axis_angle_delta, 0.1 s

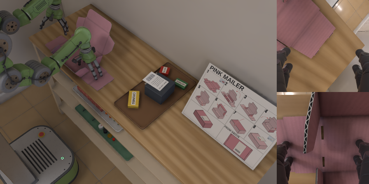R 498 -115 875, 1 0 -100, 1 100 0, 126, tips 18 -74 147, 18 74 147, -18 74 146, -18 -74 147. L 521 242 935, -22 10 -97, -61 76 22, 126, tips 18 74 147, 18 -74 146, -18 -74 146, -18 74 147. Base. Camera -73 -1092 2110, 42 43 -80, 71 -70 0

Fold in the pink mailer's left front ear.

right position: -0.2 -0.1 -1.0; rotation: 0.56 0.82 -0.07 0.2; gripper: 11.7; thumb: -0.1 0.5 0.2; index: 0.0 -0.2 0.1; middle: 0.0 -0.3 0.2; ring: 0.0 0.5 0.1
left position: 3.7 0.5 -0.7; rotation: 0.09 1.00 0.00 3.3; thumb: 0.0 -0.1 0.0; index: 0.0 0.0 0.0; middle: 0.0 0.0 0.0; ring: 0.0 0.0 0.0
base: 0.0 0.0 0.0
